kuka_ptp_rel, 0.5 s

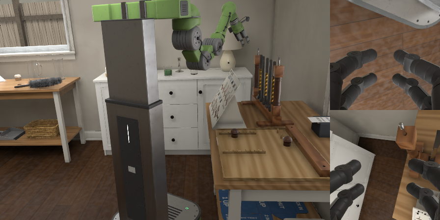R joints -1 43 52 42 128 123 -86, 747 -230 1202, 59 -15 -79, -66 -66 -36, 60, tips 19 -38 147, 18 38 147, -18 38 147, -18 -38 147. L joints 49 -15 1 56 144 68 144, 75 287 459, -36 -2 -93, -88 -33 34, 20, tips 18 18 146, 18 -18 146, -18 -18 146, -18 18 146. Torso joints 694. Base. Camera -1163 -929 1402, 77 55 -31, 56 -82 -5

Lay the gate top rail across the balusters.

R: PTP_REL {A1 13.54, A2 -0.60, A3 0.62, A4 0.42, A5 5.92, A6 4.16, A7 -1.13}
R: GRIP(60.2)
